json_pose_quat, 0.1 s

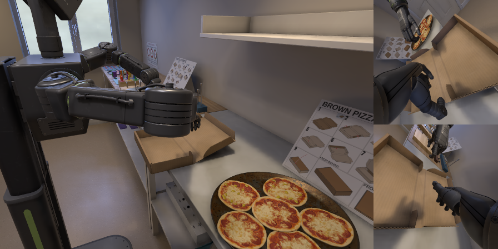R 475 -114 986, 17 -5 -98, 51 86 5, 0, tips 54 80 67, 20 67 88, 4 71 94, -11 65 89, -26 57 77. L 464 152 979, 18 17 -97, -26 96 12, 32, tips 13 -9 91, 13 -70 91, 5 -36 62, -8 -34 55, -18 -33 50. Base. Camera 133 -840 1380, 38 83 -40, 91 -41 0
{"right": {"position": [0.475, -0.114, 0.986], "rotation": [0.091, 0.266, 0.960, -0.001], "gripper": 0.000, "thumb": [0.054, 0.080, 0.067], "index": [0.020, 0.067, 0.088], "middle": [0.004, 0.071, 0.094], "ring": [-0.011, 0.065, 0.089], "little": [-0.026, 0.057, 0.077]}, "left": {"position": [0.464, 0.152, 0.979], "rotation": [0.102, -0.123, 0.985, 0.071], "gripper": 0.032, "thumb": [0.013, -0.009, 0.091], "index": [0.013, -0.070, 0.091], "middle": [0.005, -0.036, 0.062], "ring": [-0.008, -0.034, 0.055], "little": [-0.018, -0.033, 0.050]}, "base": [0.000, 0.000, 0.000]}

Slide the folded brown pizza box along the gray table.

{"right": {"position": [0.431, -0.133, 0.978], "rotation": [0.094, 0.180, 0.978, -0.045]}, "left": {"position": [0.427, 0.170, 0.975], "rotation": [0.096, -0.104, 0.986, 0.083], "middle": [0.005, -0.036, 0.063], "ring": [-0.009, -0.034, 0.055]}}
